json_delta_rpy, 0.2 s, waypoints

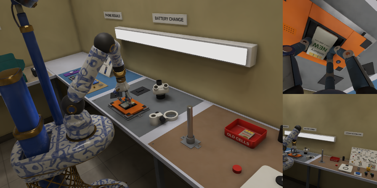R 348 250 39, 1 0 -100, -35 94 0, 30, tips 0 -57 146, 5 3 146, -5 3 146. Base. Camera 191 -1007 715, 19 87 -45, 96 -27 -12

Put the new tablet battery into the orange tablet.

{"arm": {"position": {"x": 0.1, "y": 0.1, "z": -5.2}, "rotation": {"roll": 0.0, "pitch": 0.0, "yaw": -0.1}, "grip": 0.25, "thumb": {"thumb_x": 0.0, "thumb_y": 26.1, "thumb_z": -3.1}, "index": {"index_x": -24.9, "index_y": -14.5, "index_z": -20.8}, "middle": {"middle_x": 25.0, "middle_y": -14.5, "middle_z": -20.9}}, "base": {"forward": 0.0, "left": -0.1, "turn_left": 0.0}}
